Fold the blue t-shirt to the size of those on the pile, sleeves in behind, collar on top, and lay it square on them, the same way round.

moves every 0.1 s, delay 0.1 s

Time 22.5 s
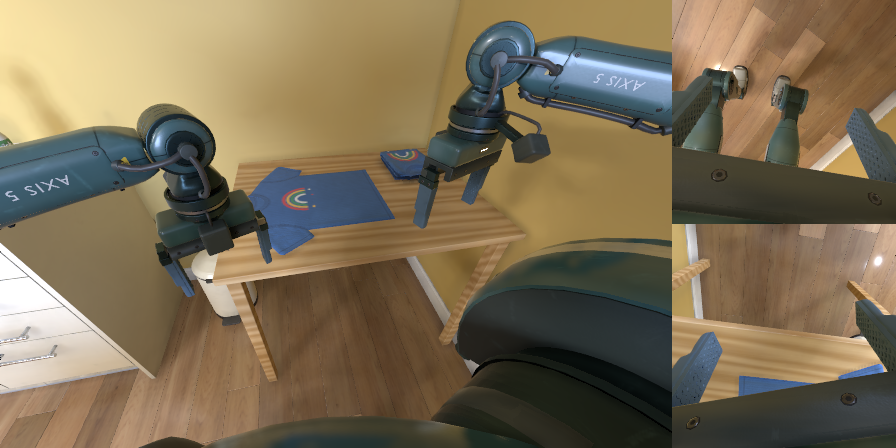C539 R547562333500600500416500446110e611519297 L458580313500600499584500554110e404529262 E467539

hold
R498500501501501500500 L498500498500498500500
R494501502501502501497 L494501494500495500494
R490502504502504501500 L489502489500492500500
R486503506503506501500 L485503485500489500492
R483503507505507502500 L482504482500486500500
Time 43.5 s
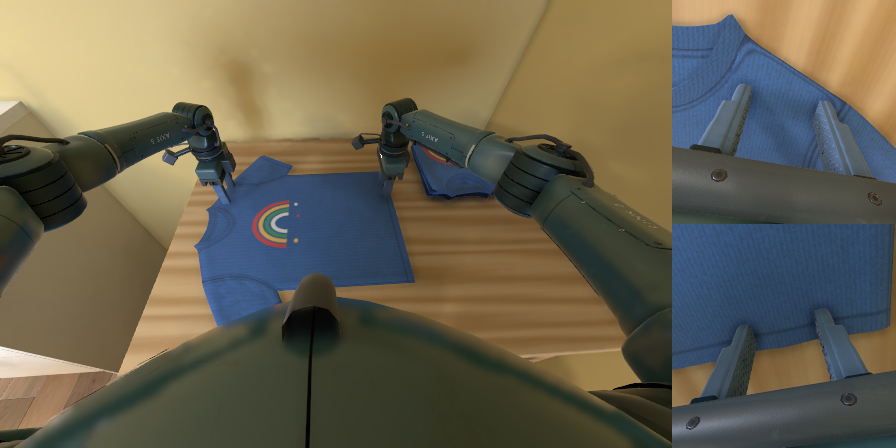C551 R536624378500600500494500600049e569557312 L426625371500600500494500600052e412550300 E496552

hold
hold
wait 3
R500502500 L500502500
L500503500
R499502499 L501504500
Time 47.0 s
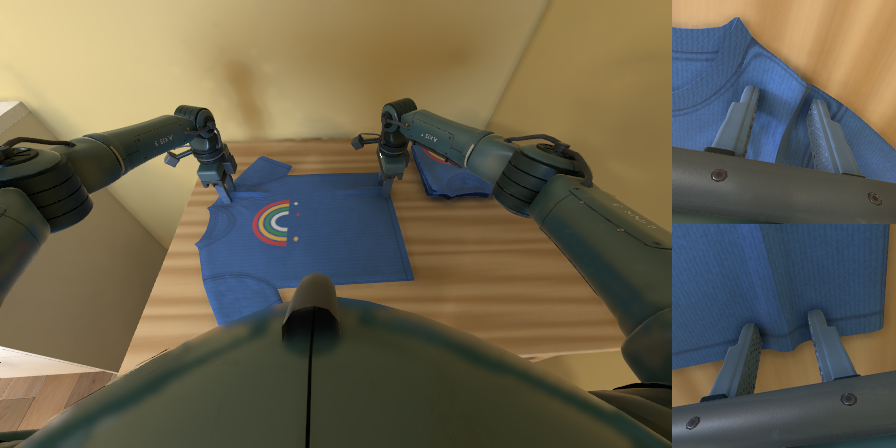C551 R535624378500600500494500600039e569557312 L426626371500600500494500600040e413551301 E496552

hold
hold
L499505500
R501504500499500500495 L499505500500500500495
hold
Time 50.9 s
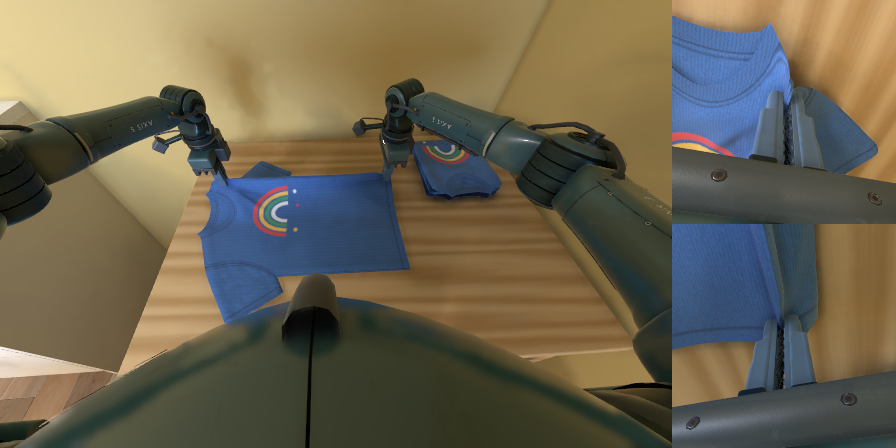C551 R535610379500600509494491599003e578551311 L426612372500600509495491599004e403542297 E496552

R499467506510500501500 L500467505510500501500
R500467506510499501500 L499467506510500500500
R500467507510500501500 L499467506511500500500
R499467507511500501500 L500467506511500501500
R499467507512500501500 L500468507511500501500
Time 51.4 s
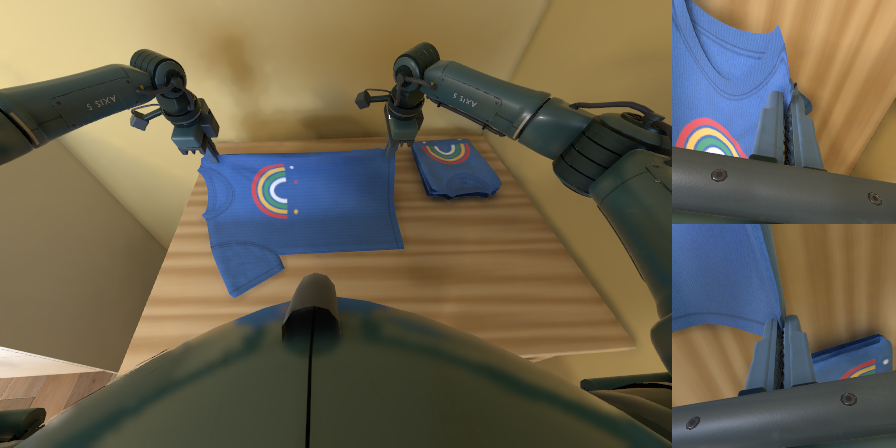C551 R535593382499597526494474596003e585545310 L426595375499596527494473596004e395535292 E496552

R500467507512500501500 L499467507512500501500
R500467508512500501500 L499466507512500501500
R500467508511500500500 L499466507512500500500
R499466508512500500500 L500466508512500500500
R499467508512500501500 L500467508511500501500
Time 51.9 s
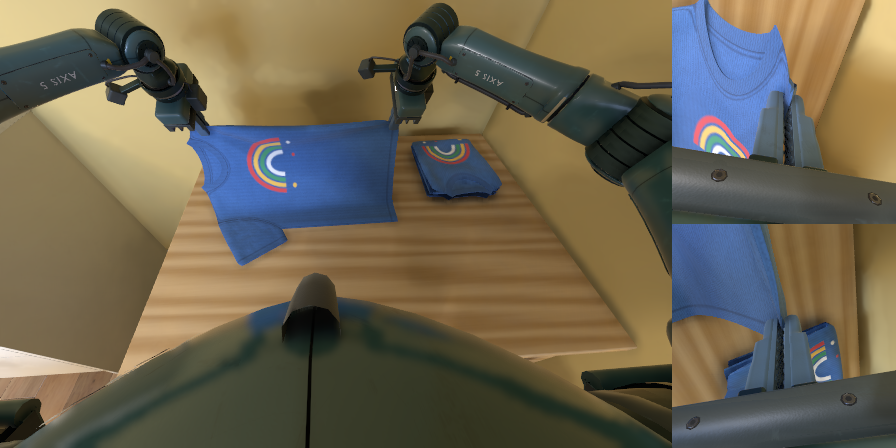C551 R535575386498589546494454589003e589539308 L425577379498589546495454588004e390529288 E496552

R500467508512500501500 L499467508511500501500
R500467509511500501500 L499467508512500501500
R499466509511500501500 L499467508512500500500
R499466508511500501500 L500466508511500500500e498487496
R500467508510500500500 L499466508510500501500e499488497
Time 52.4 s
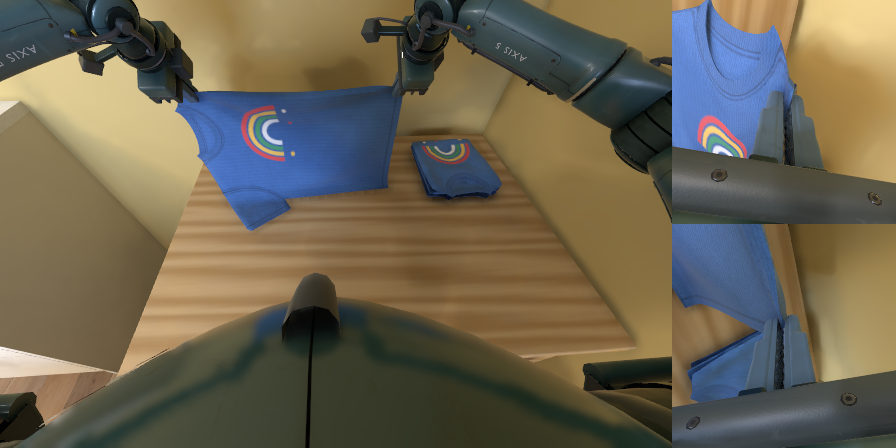C551 R534558390496578563495437578003e592534307 L425560383497577563496437577004e388525285 E496552

R500466508510500500500 L500466508510500501500
R499466509510500501500 L499467508510500501500
R499466509510500501500 L499466508510500500500
R499467509510500501500 L499466508510500500500
R499467509510500501500 L500466508510500501500
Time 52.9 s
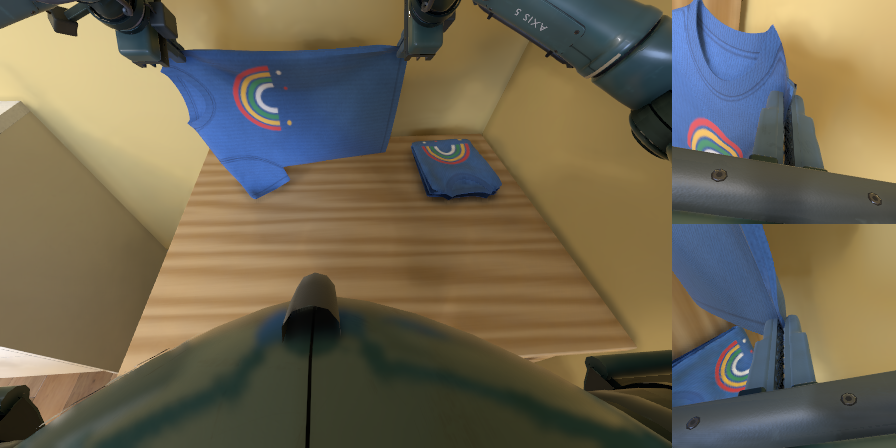C551 R534540394496566575496424565003e591529307 L425543387496565576496424565004e388521284 E496552

R500470508509500500500 L500469508509500501500
R500472507508500500500 L500473507508499500500
R499478506507500501500 L499478506507499500500
R499484504505500501500 L500484504505500500500
R500492502503500500500 L500491502
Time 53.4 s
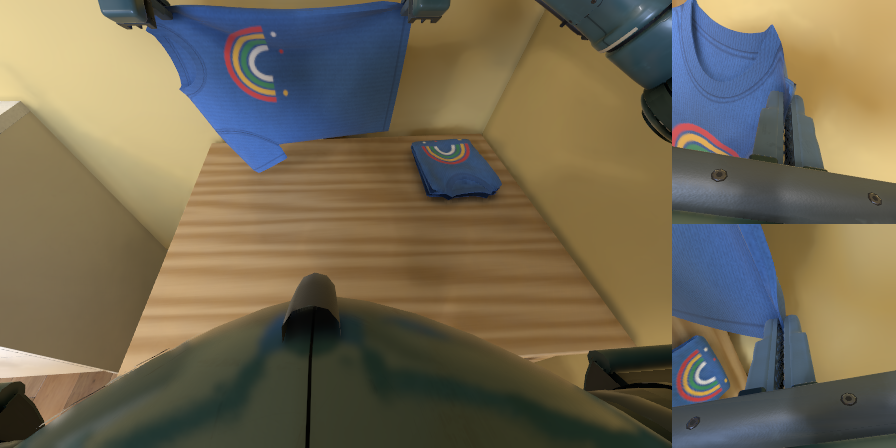C551 R534527398495554584497416554003e590525307 L425528391495554584496416554004e389518284 E496552

hold
hold
hold
hold
hold
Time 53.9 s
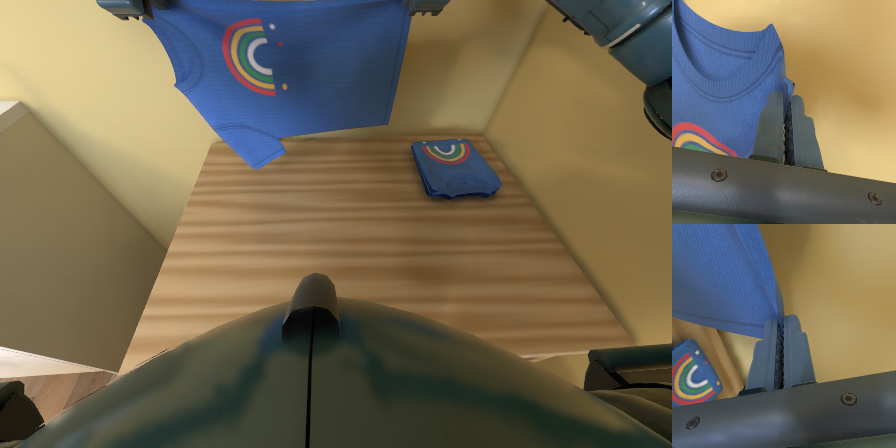C551 R534525398495553585496415553003e590525307 L425527391495553585497415553004e389518284 E496552

hold
hold
hold
hold
hold
hold
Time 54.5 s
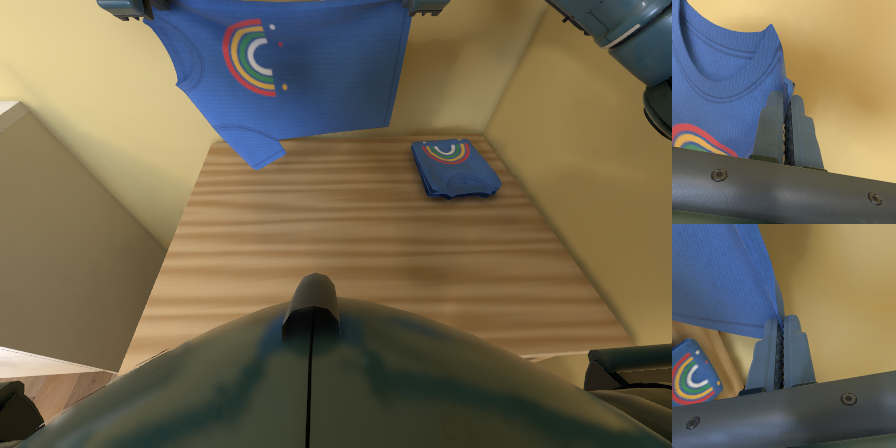C551 R534525398495553585496415553003e590525307 L425527391495553585497415553004e389518284 E496552

hold
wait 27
R501504498499500500500 L500504498
R501508495498500500500 L500509495499500500500
R501514491497501500500 L500515491497500500500
R502517487496501500500 L500518489496500500500
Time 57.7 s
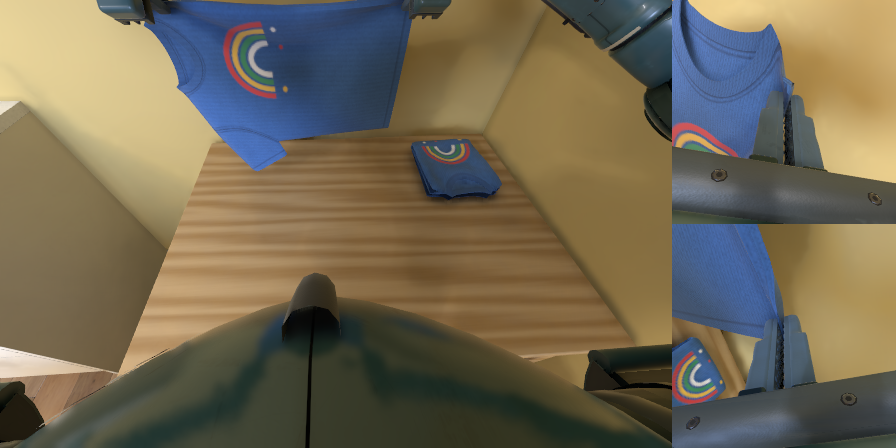C551 R534528397495555584496416554003e592526307 L425530390495554584497416554004e388519283 E496552

R503520484495500500500 L501520486495500500500
R502520482495500500500 L501521483495500500500
R502520480494500499500 L501521480495500500500
R501519479494500499500 L501521479494500500500e492501491
R502519478494500500500 L501519479494500500500
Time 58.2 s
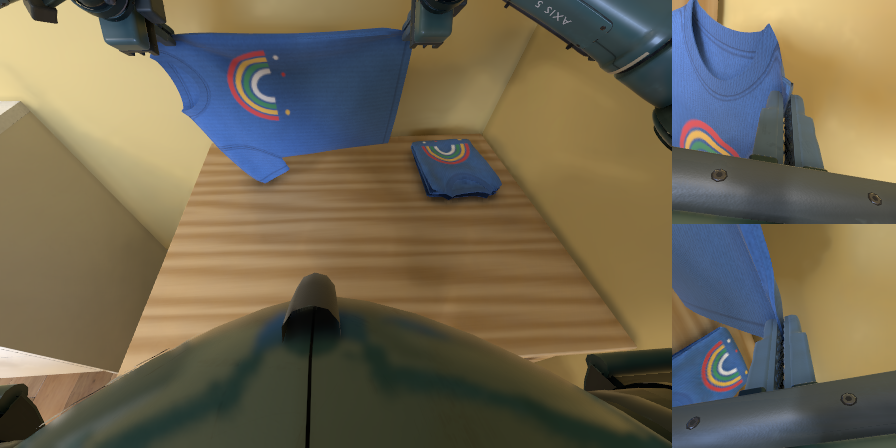C551 R535538388496562578496422562003e597529304 L425540381495561579497421561004e384521279 E496552

R502519477494500500500 L501518478494499500500
R502517477494500500500 L501518477494499500500
R501517476494500499500 L501518476494500500500
R502517476494500499500 L501518476494500499500
R502518476494500499500 L501518476494500499500
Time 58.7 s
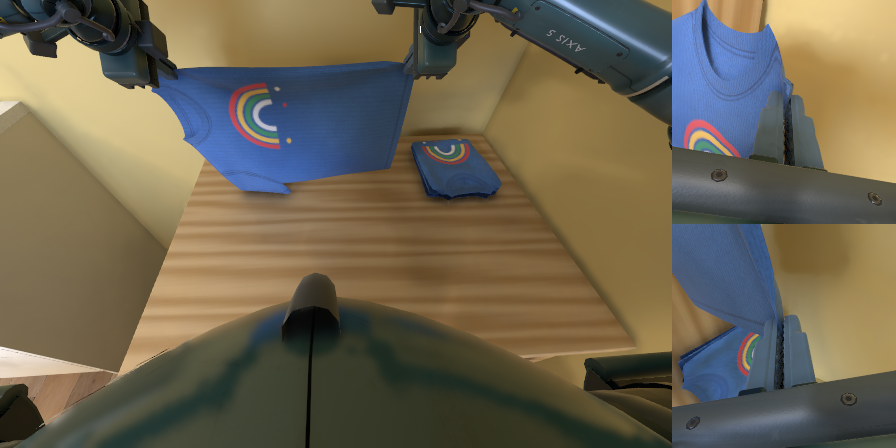C551 R536547376496570572496428570003e601532302 L426550369495569572496428569004e379523274 E496552

R501518477494500500500 L501518478494500500500
R501519477494500500500 L501519478494500500500
R501519478494500500500 L501519478494500500500
R502519478493500499500 L501519478494500499500
R502519478493500499500 L501519479493500499500
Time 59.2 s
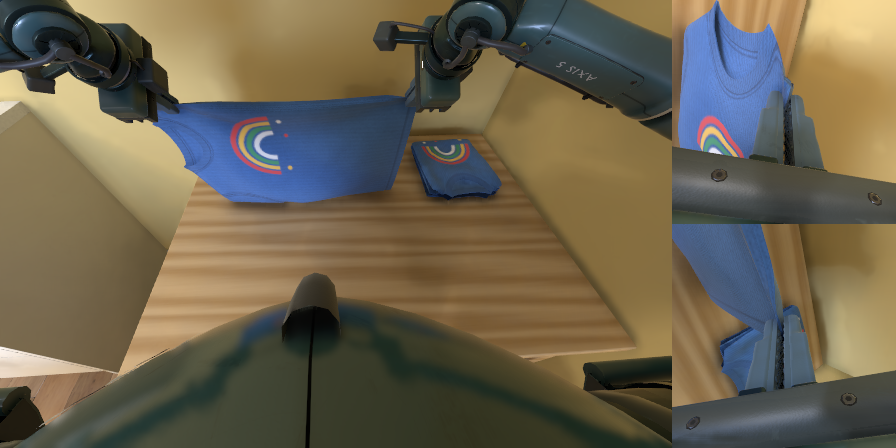C551 R536557364496577564496436576003e605535299 L427559357496576565496435576004e376526269 E496552

R501520478493500499500 L501520479493500500500
R502520478494500500500 L502520479493500500500
R502519478494500500500 L501520478494500500500
R501520478493500500500 L501520478494500499500
R501520479493500499500 L501521478494500500500e497500493
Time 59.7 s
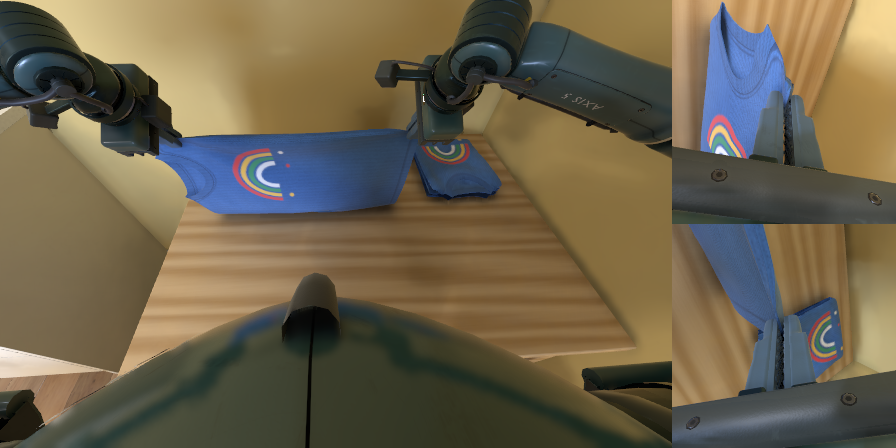C551 R537567352496583555495445583003e608538296 L427569346496583556495444583004e374529265 E496552

R502520479494500499500 L501521479493500500500e497501494
R502519478494500499500 L502519479493500499500
R501519478494500500500 L501520479494500499500
R501519479494500500500 L500519479495500500500
R502519479495500500500 L501520479495500500500
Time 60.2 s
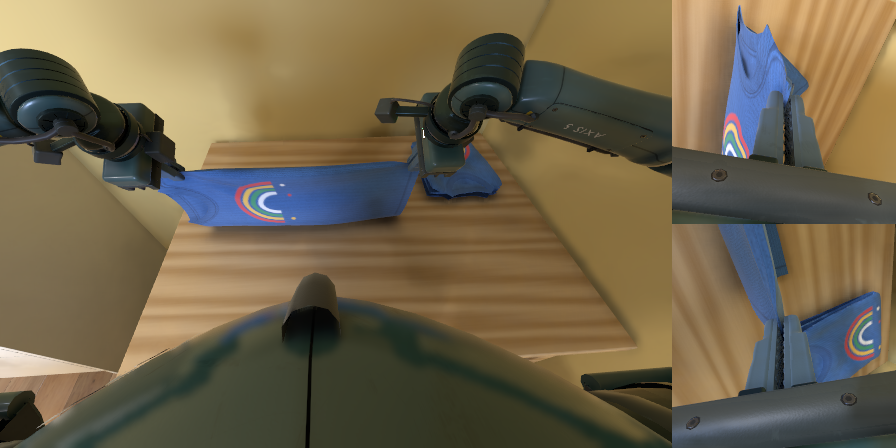C551 R538577341497589546495454589003e610542294 L428580335497588546495453588004e372530262 E496552

R502519478495500499500 L501519479495500500500
R501519478495500499500 L501520479495500500500
R501519479495500500500 L501520479494500500500
R502519479495500500500 L501520479494500500500
R502519479495500500500 L501519479495500500500
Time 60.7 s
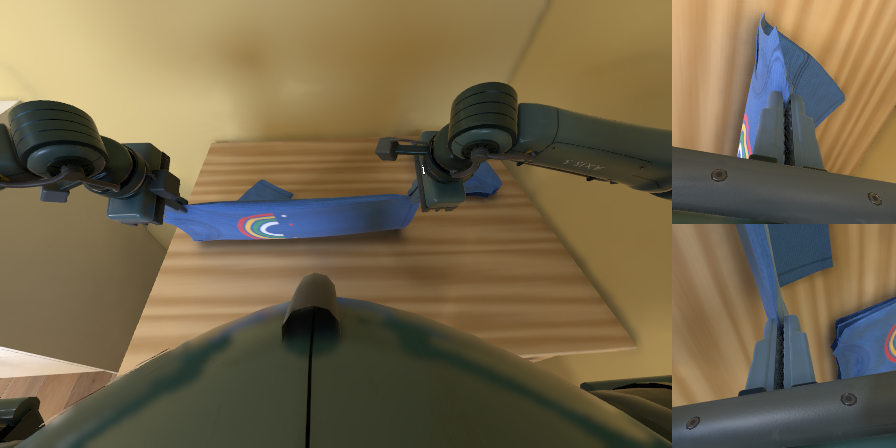C551 R538587330498592538495462592003e612546291 L429590324497592538495462592004e370533258 E496552

R501517480495500500500e503502496 L501517481496500499500
R501515482495500500500 L501516483496500499500
R501512486 L501513486496500500500
R501509490498500499500 L501509491497500500500
R500505495498500499500 L500504495
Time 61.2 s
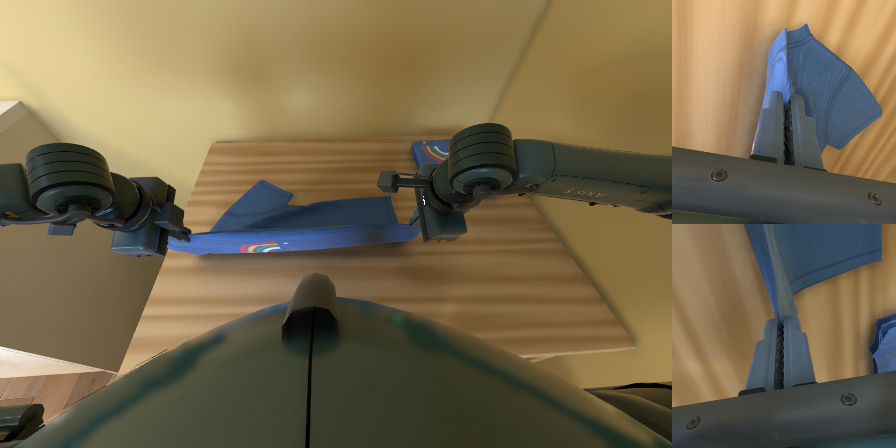C551 R539595321498595532495468595003e614547289 L429598315498595532495468595004e369536256 E496552

L500502498
R500500500
hold
hold
hold
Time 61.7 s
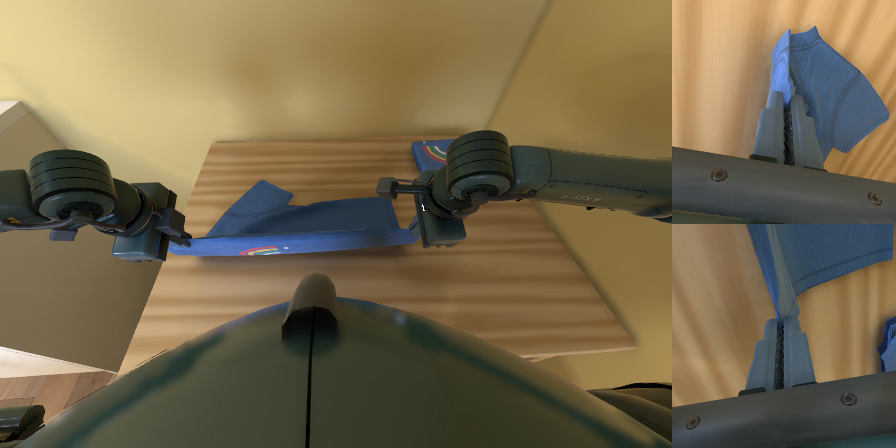C551 R539596320498595530494470595003e613548290 L429599314498595531494469595004e369536256 E496552

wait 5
R500503497 L500502497
R501506494 L500505494499500500500
R501509490499500500500 L501509490
R501511488498500500500 L501512487498500500500
R501514486498500500500 L501514485498500500500
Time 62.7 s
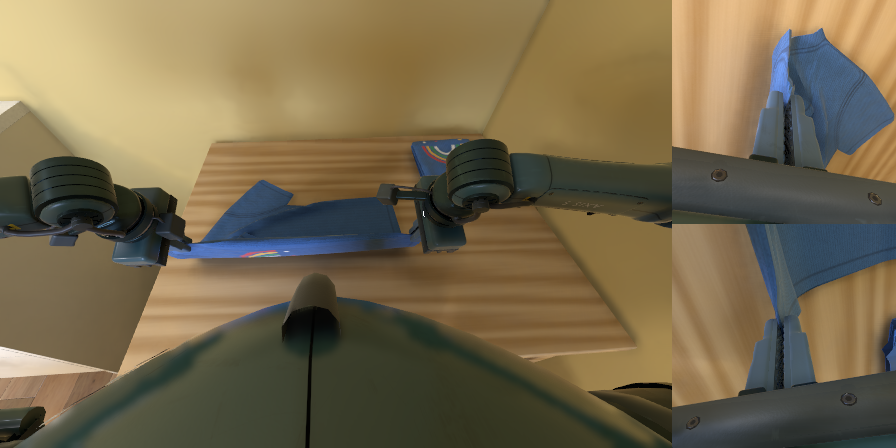C551 R539599318498595530494470595003e614549289 L430601311498595530494470595004e369537254 E496552

R501516484498500500500 L501515484498500500500
R502516483498500500500 L501516483498499500500
R502516484498500500500 L501516483497500500500
R501516484498500500500 L501516484497500500500
R501516484498500500500 L502516484
